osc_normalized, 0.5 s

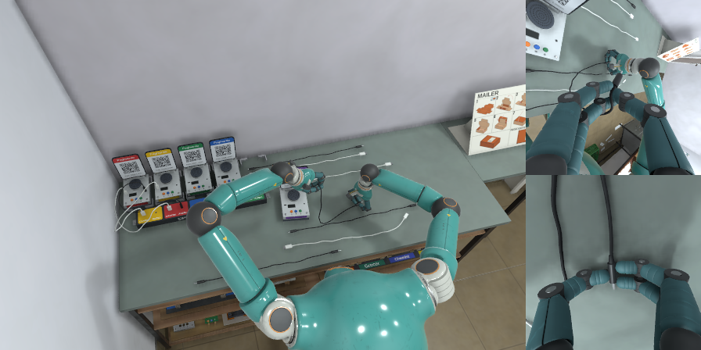R 536 -270 -3, 0 -1 -100, 96 27 0, 7, tips 0 -13 127, 12 11 129, -12 11 129. L 488 -38 296, 18 -66 -73, 11 -72 69, 0, tips 0 4 144, 12 -9 146, -12 0 145. Base. Camera -216 316 1388, 58 -12 -80, -22 -98 -1

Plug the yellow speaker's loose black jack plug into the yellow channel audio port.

[-0.007, 0.043, 0.128, 0.008, -0.005, 0.001, 1.00, 0.000, 0.012, 0.000, 0.000, 0.000, 0.000, 0.000, -0.007, -0.002, 0.035, 0.086, 0.022, 0.001, 0.007, 0.007, 1.00, 0.000, 0.000, 0.000, 0.000, 0.000, 0.000, 0.000, 0.000, 0.000, 0.000, 0.000, 0.000]
